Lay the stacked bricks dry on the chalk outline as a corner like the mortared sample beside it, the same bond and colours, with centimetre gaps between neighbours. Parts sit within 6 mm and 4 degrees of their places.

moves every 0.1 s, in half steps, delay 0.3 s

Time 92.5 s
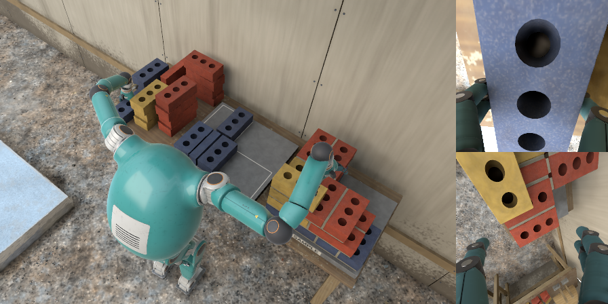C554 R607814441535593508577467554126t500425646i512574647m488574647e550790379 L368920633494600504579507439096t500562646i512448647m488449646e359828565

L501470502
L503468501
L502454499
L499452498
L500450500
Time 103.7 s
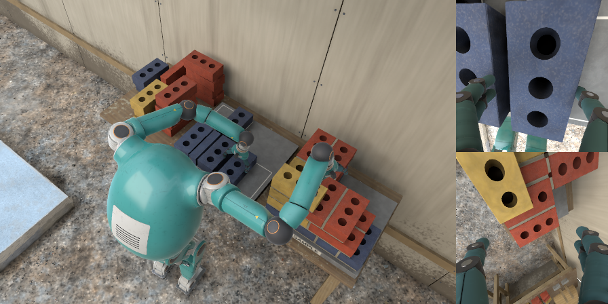C554 R608814441535593508577467554126t500425646i512574647m488574647e550790379 L522900524484598512578519441116t500570644i512437647m488437646e463824541

hold
Lt500484502
L494500507t500485502
L492500507
hold
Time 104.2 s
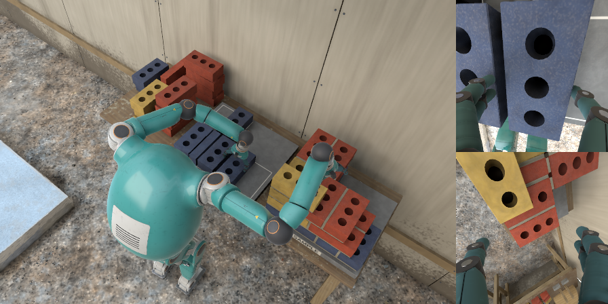C554 R608814441535593508577467554126t500425646i512574647m488574647e550790379 L522900524485598511578519440111t500565646i512437647m488437646e463824542

L501500502t500489502
L512498493
L514496493t500492501
L509498495t500496500
Lt500501500
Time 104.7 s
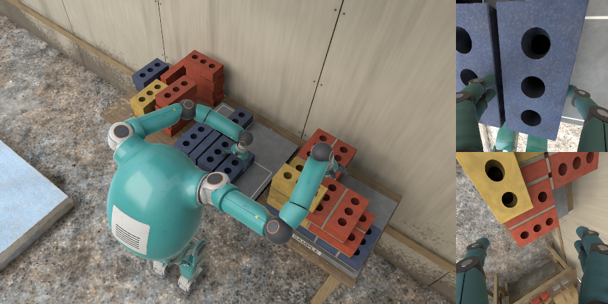C554 R607814441535593508577467554126t500425646i512574647m488574647e550790379 L522900524484598511578519440105t500559647i512437647m488437646e463824542

L500500500t500505499
Lt500510498
L500494500t500514498i500494499m500495500
L500484500499500496500t500512499
L500470500495500493500
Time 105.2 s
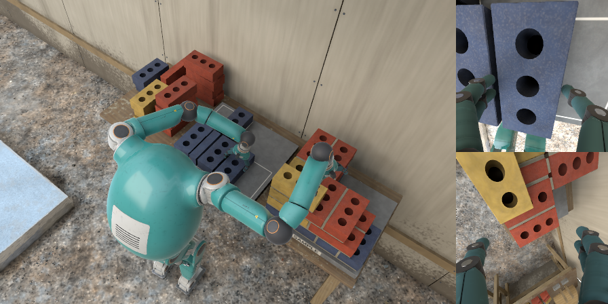C554 R607814441535593508577467554126t500425646i512574647m488574647e550790379 L524900523484598512578520441102t500556647i512437647m488437646e464825540

L499454503491500488500i500498500
L498456501488500485500
L498474501486500484500
L498492501489500487500
L498498501493500492500
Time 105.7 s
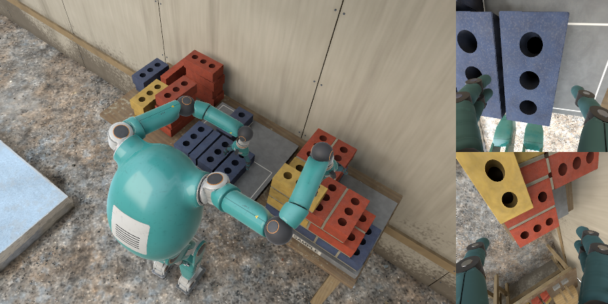C554 R607814441535593508577467554126t500425646i512574647m488574647e550790379 L524892523491599507579511440121t500569646i512431646m488431646e461821544

L500500500496500495500
hold
hold
L500500500
hold
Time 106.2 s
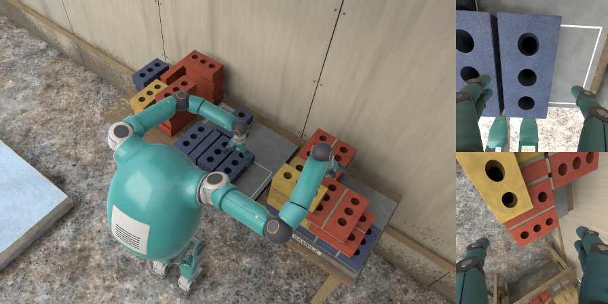C554 R607814441535593508577467554126t500425646i512574647m488574647e550790379 L523890523500600500579500439121t500569646i512431647m488431646e455820551

B500501499
B501504496
B501509492
B502514488
B502519485
B503523481
B503526478
B504530475
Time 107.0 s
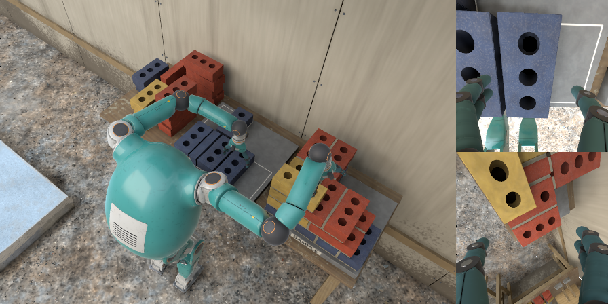C554 R605814440535593507578467552126t500425646i512574647m488574647e546790379 L522890523500600500578500438121t500569646i512431647m488431646e455820553

B504532473
B504534472
B505535471
B505537469
B505537469
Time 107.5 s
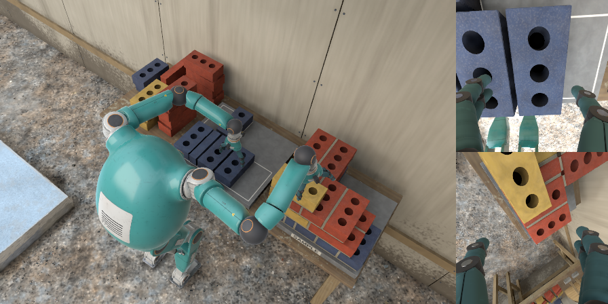C554 R591814435535593504583467545126t500425646i512574647m488574647e527790379 L517890526500600500572500431121t500569646i512431647m488431646e452820561

B505537469
B505535470
B505533472
B504531474
B503529476
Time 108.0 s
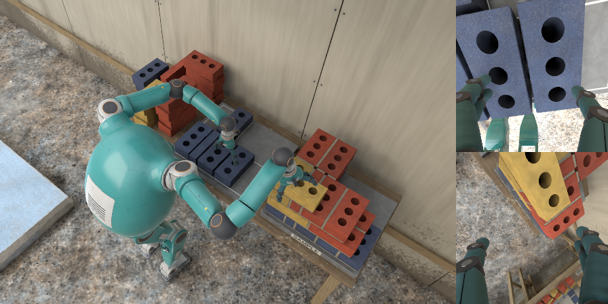C554 R573814430536593500587466536126t500425646i512574647m488574647e503790383 L509890529500600500564500423121t500569646i512431647m488431646e449820572

B503525479
B503521482
B502517485
B501513489
B501508493
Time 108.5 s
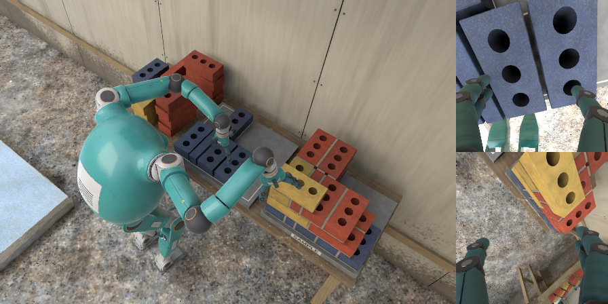C554 R557813428536593497590466527126t500425646i512574647m488574647e483790387 L503890533500600500556500417121t500569646i512431647m488431646e448820581

hold
hold
hold
hold
hold
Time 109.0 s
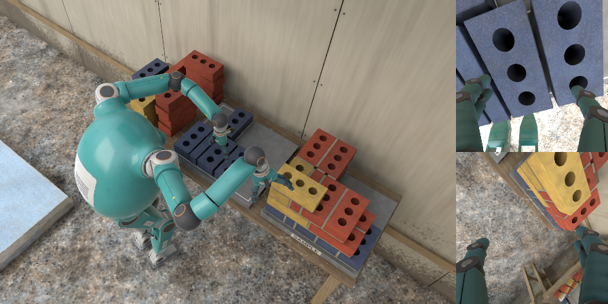C554 R551813428536593495591466524126t500425646i512574647m488574647e476790389 L502890534500600500553500415121t500569646i512431647m488431646e448820584

hold
hold
L495496507
L487488519
L472472541501498502500
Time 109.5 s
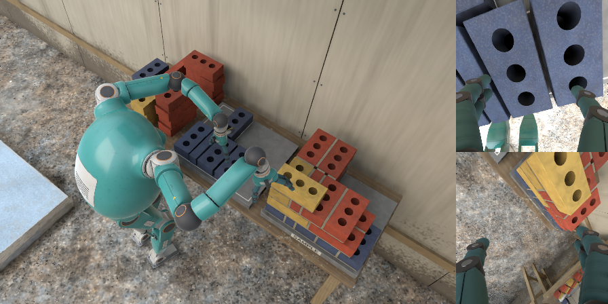C554 R551814428535593495591467524126t500425646i512574647m488574647e476790389 L502890534500600500553500415121t500569646i512431647m488431646e448820584

L458454561501496502500
L453440570501494502500
L451432569503494503500
L453428568504496505500
L453426568504496505500
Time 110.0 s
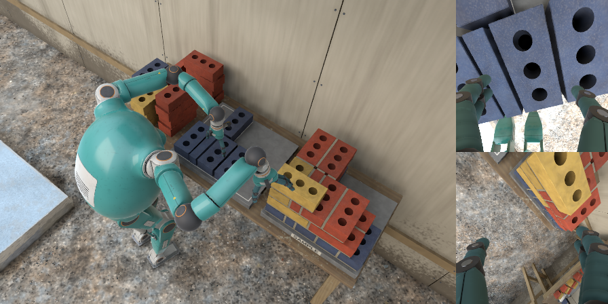C554 R552814428535593495591467524126t500425646i512574647m488574647e476790389 L496884542500600501554501416121t500569646i512431647m488431646e443816593

L453428568503496503500
L451432572503496503500
L448446577503496503500
L443458581503496503500
L439476588503494503500
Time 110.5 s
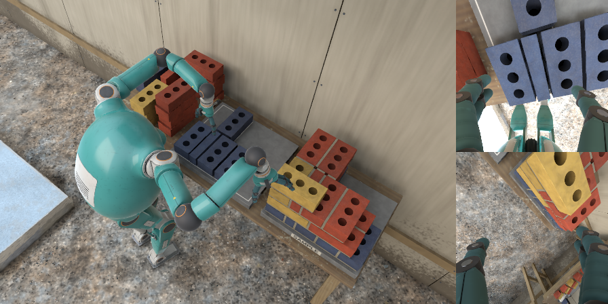C554 R552814428535593495591467524126t500425646i512574647m488574647e476790389 L483865561498600503558504419121t500569646i512431647m488431646e429804609

L439490588501494502500e412490545
L437498589498494501500
L438500591498494501500
L438500591
L438500591501496502500
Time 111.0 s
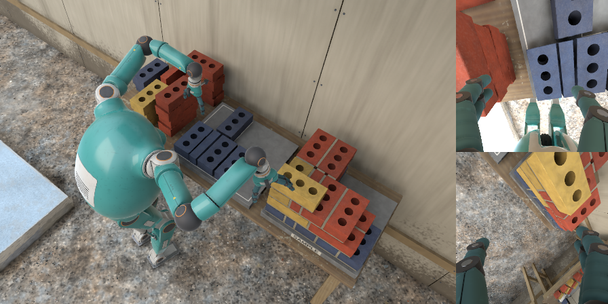C554 R552814428535593495591467524126t500425646i512574647m488574647e476790389 L467855584497600505562506422121t500569646i512431647m488431646e407799623

L437500589501494502500
L437500589500494500500
L438500591500494500500e416494501
L438500591500494500500e422492496
L440500589500494500500e428496494
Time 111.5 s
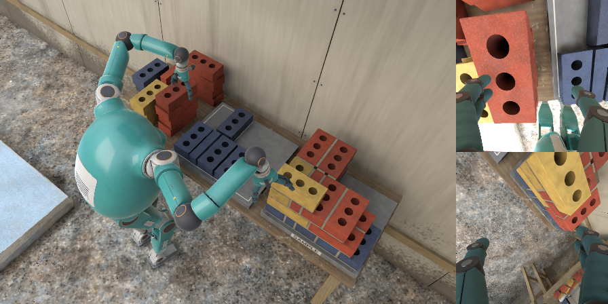C554 R552814428535593495591467524126t500425646i512574647m488574647e476790389 L449855609496600504566506425121t500569646i512431647m488431646e381800630

L437500589501494502500e437498491
L438500591503494500500
L438502591
L437502589500496500500
L436502591500494500500
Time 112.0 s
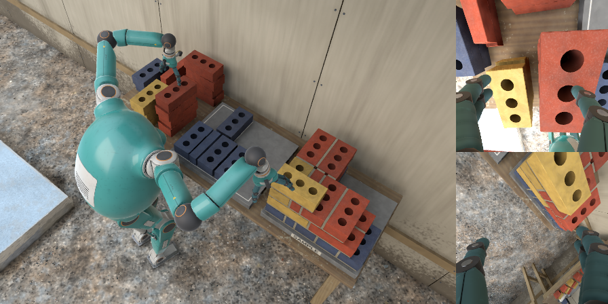C554 R552814428535593495591466524126t500425646i512574647m488574647e476790389 L432855634496600504570506428121t500569646i512431647m488431646e360799629

L440516587501494502500
L442532585501494502500
L445550580
L450564573503496500500
L450572570503494500500
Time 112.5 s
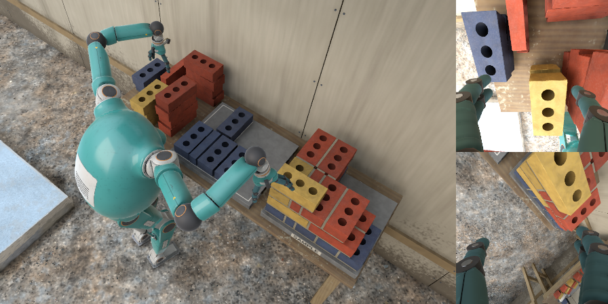C554 R551814428535593495591467524126t500425646i512574647m488574647e476790389 L415856658495600503573506432121t500569646i512431647m488431646e349799626

L451570569
L453570568500496500500e515522511
L456570562e523522512
L470552545503498500500
L484532524503498500500
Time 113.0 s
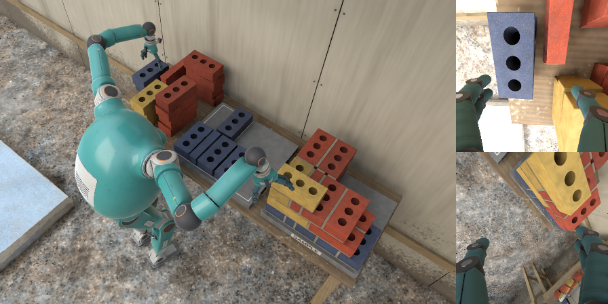C554 R551814428535593495591467524126t500425646i512574647m488574647e476790389 L400873679495600503576506435121t500569646i512431647m488431646e349804627

L492512509
hold
L500500500
hold
L502502499
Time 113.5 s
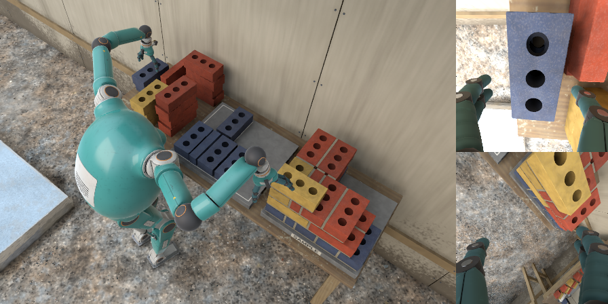C554 R552814428535593495591467524126t500425646i512574647m488574647e476790389 L393885689495600503577506437121t500569646i512431647m488431646e353809629

L503508500
L501520502
L501538502
L501554502
L500562500
L500560500
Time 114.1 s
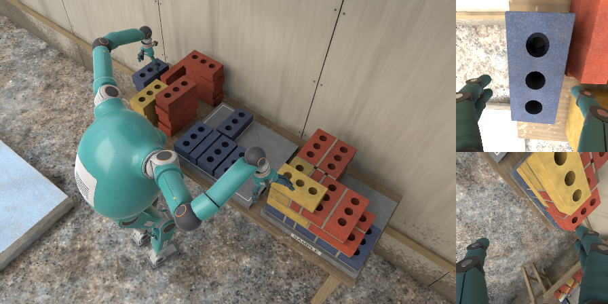C554 R552814428535593495591467524126t500425646i512574647m488574647e476790389 L393887689495600504577506437121t500569646i512431647m488431646e353810629

L500544500
L500526500
hold
hold
L500500500
